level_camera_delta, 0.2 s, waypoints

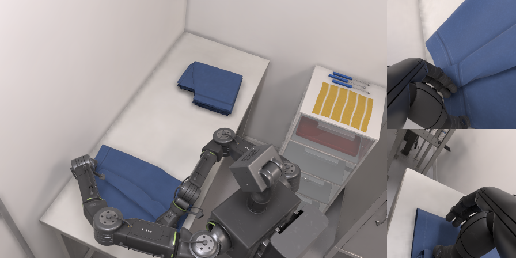R 19 1418 633, -6 99 -16, -74 -15 -65, 36, tips 13 15 104, 18 64 105, 3 64 106, -11 64 102, -24 66 92. L -306 1418 886, -18 98 -10, -14 -13 -98, 36, tips 13 -15 104, 18 -64 105, 3 -64 105, -11 -64 102, -23 -66 91. Base. Camera 2268, 7 77 63, 100 -9 0

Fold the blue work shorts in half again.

R494500489499500500499t500500500i500500500r500500500l500500500 L495499490499500500499t500500500i500500500m500500500r500501500l499501501 B500500500
